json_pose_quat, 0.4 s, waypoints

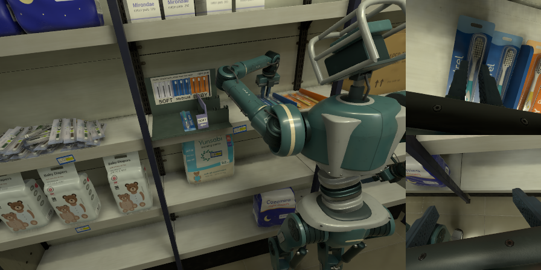R 223 -356 791, 60 23 -77, 35 -94 0, 110. L 520 125 1189, 26 3 -96, 14 -99 0, 17. Base. Camera -589 492 1595, 88 -1 -48, -6 -99 -9
{"right": {"position": [0.223, -0.356, 0.791], "rotation": [0.062, -0.925, -0.166, -0.337], "gripper": 0.110}, "left": {"position": [0.520, 0.125, 1.189], "rotation": [0.008, -0.989, -0.067, -0.133], "gripper": 0.017}, "base": [0.000, 0.000, 0.000]}

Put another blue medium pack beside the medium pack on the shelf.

{"left": {"position": [0.517, 0.125, 1.181], "gripper": 0.015}}
